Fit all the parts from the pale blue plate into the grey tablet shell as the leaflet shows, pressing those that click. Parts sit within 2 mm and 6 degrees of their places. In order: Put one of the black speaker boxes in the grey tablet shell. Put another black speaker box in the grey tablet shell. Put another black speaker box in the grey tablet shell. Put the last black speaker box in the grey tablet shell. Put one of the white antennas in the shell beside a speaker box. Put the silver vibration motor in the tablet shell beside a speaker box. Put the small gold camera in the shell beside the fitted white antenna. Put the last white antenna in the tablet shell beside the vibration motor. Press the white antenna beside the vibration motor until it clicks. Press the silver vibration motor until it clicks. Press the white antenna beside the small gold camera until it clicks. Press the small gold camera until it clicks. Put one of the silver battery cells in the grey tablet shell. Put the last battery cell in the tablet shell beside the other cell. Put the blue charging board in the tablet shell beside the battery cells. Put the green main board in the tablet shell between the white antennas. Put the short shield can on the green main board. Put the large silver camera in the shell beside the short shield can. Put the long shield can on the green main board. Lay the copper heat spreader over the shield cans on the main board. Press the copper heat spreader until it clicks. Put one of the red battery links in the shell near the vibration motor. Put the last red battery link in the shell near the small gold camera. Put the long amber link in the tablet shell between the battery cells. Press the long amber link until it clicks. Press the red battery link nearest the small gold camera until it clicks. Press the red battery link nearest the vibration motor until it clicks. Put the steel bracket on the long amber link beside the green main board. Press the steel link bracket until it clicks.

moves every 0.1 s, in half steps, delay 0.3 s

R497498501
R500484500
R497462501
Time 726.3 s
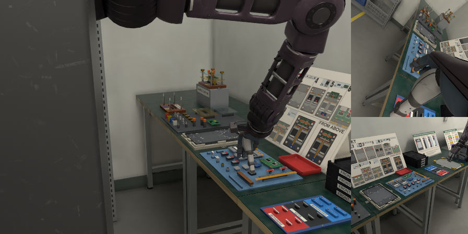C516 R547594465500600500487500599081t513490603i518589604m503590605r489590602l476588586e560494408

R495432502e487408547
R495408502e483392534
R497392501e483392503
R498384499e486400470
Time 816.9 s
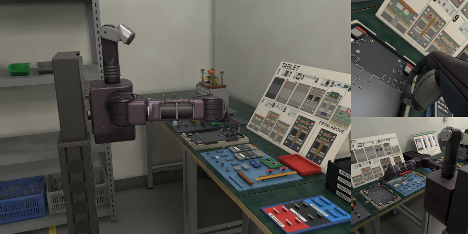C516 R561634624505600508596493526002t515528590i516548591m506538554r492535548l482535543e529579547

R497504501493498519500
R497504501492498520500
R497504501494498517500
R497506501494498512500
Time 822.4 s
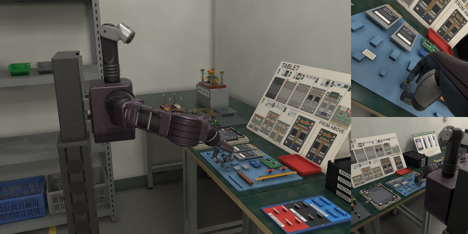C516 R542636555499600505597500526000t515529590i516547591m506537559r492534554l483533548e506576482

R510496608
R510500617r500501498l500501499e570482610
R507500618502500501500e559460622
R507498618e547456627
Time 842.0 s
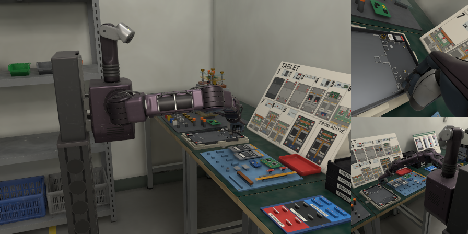C516 R560633624489599508552498586000t518537568i515539604m505536563r492534555l481533551e529569542

R495506497i499504501
R496494500i499505501
R495482504i499504501
R492480529i499505502e496484525
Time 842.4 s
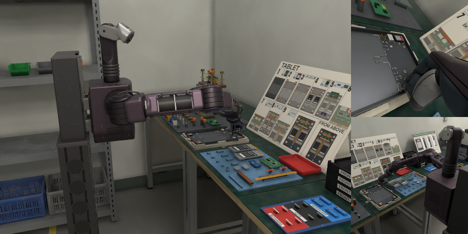C516 R560633624489599508551498586000t518537568i515538604m505536563r492534555l481533551e529569542

R487488556i500499500
R481496585
R479500597i501496499
R478500599
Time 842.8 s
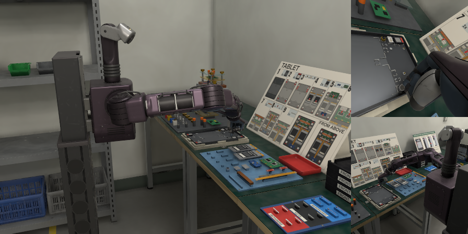C516 R560631625488599507551500586000t518537568i514543605m505536563r492534555l481533551e529567543

R479500593
R485500573
R490500551e482526549
R493500526e492520525
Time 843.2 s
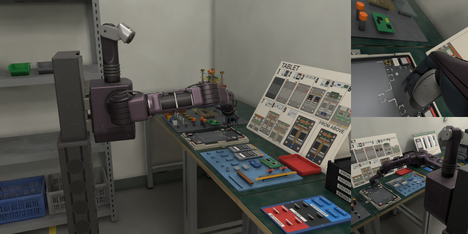C516 R557631641488599507551501586000t518537568i514541605m505536563r492534555l481533551e526570560

hold
hold
hold
hold
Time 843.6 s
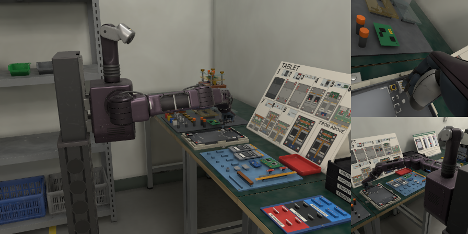C516 R554631655488599506551501586000t518537568i515540605m505536563r492534555l481533551e522575570

R500506500
R501514498
R498518499
R498514499e502522501
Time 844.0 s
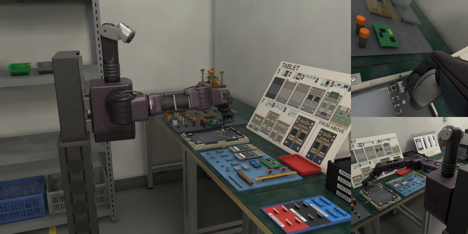C516 R554631655488599507551500586000t518537568i515540605m505536563r492534555l481533551e523575570

R497516501e499528497
R497522501i499501500e498526499
R496528500e498524499
R496532498
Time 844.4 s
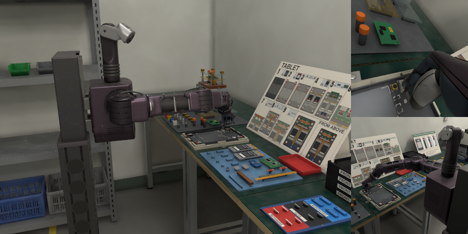C516 R554633655489599507551499586000t518537568i515539604m505536563r492534555l481533551e523577570

Ri499506502
hold
R496518498e499514497
R496506498e500516496
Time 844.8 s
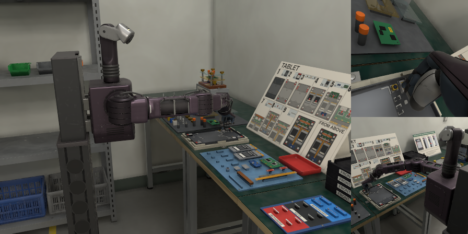C516 R554633655489599509551498586000t518536568i515537603m505536563r492534555l481533551e522580570

R496494498i499504501e502510492
R493484496i499504501e505504494
R480482494i499505501e508498484
R470486493i500502501
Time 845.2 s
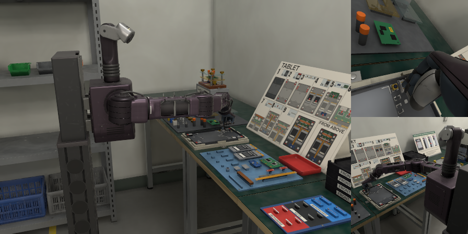C516 R554633655489599507551500586000t518537568i515539604m505536563r492534555l481533551e523582570

R476496494
R490498497i500499500
Ri500499500
hold
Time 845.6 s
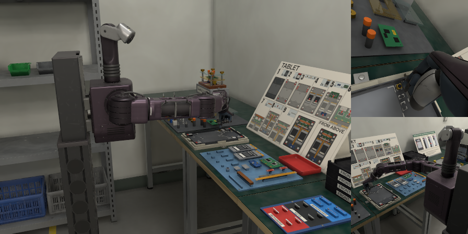C516 R550631653489599507551500586000t518537568i515541605m505536563r492534555l481533551e524582567

hold
R496506503
R496512503
R496514500
R497512501
R497512501
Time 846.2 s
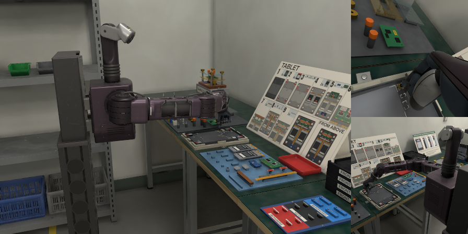C516 R550631653488599507551500586000t518537568i515540605m505536563r492534555l481533551e524582566

R497516501
R496520500
R496526500
R496530500i499502501
